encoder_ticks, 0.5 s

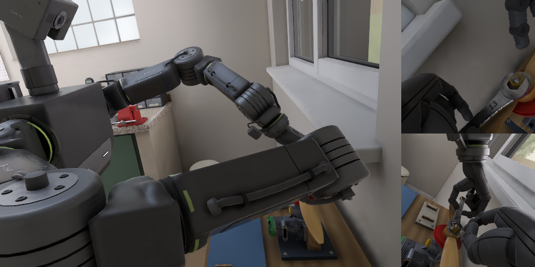R joints 92 49 -97 80 137 -51 -54, 585 -157 151, -1 29 -96, 37 89 27, 0, tips 27 65 79, 23 82 105, 4 34 54, -8 32 49, -18 31 46. L joints 106 14 -115 83 74 -50 64, 612 -19 124, 0 0 -100, -96 29 0, 4, tips 15 -25 91, 16 -47 92, 5 -37 54, -9 -35 49, -18 -34 44. Torso joints 685. Base. Camera 450 -599 448, -9 94 -31, 99 5 -15
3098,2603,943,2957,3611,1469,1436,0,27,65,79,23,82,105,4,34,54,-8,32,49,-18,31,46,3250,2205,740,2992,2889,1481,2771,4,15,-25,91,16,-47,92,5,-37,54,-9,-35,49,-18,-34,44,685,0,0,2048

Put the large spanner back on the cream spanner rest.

3357,2688,708,3240,3270,1645,2049,0,27,66,79,24,92,102,4,33,54,-8,32,49,-18,31,45,3273,2251,733,3038,2890,1484,2774,0,15,-28,89,17,-42,90,5,-37,54,-9,-35,49,-18,-34,44,685,0,0,2048
